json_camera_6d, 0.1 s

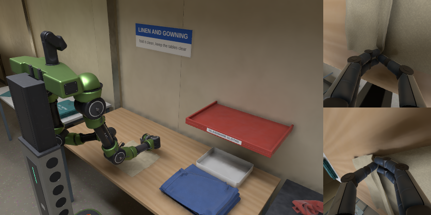R -151 301 1888, -34 52 79, 42 83 -36, 0, tips 0 -7 143, 12 2 145, -12 3 146. L -338 370 1722, -21 68 70, 70 60 -38, 0, tips 0 9 144, 12 -1 147, -12 -2 145. Base. Camera 1107, 1 -90 -43
{"right": {"position": [-0.151, 0.301, 1.888], "rotation": [0.841, -0.206, 0.501, 0.421, 0.831, -0.365], "gripper": 0.000, "thumb": [0.000, -0.007, 0.143], "index": [0.012, 0.002, 0.145], "middle": [-0.012, 0.003, 0.146]}, "left": {"position": [-0.338, 0.370, 1.722], "rotation": [0.681, -0.413, 0.605, 0.702, 0.604, -0.378], "gripper": 0.000, "thumb": [0.000, 0.009, 0.144], "index": [0.012, -0.001, 0.147], "middle": [-0.012, -0.002, 0.145]}, "base": [0.000, 0.000, 0.000]}

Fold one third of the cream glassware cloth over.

{"right": {"position": [-0.146, 0.298, 1.890], "rotation": [0.846, -0.210, 0.491, 0.417, 0.834, -0.362], "gripper": 0.000, "thumb": [0.000, 0.015, 0.130], "index": [0.012, -0.016, 0.135], "middle": [-0.012, -0.017, 0.134]}, "left": {"position": [-0.340, 0.374, 1.719], "rotation": [0.684, -0.405, 0.607, 0.697, 0.607, -0.381], "gripper": 0.000, "thumb": [0.000, -0.017, 0.129], "index": [0.012, 0.021, 0.133], "middle": [-0.012, 0.017, 0.135]}, "base": [0.000, 0.000, 0.000]}
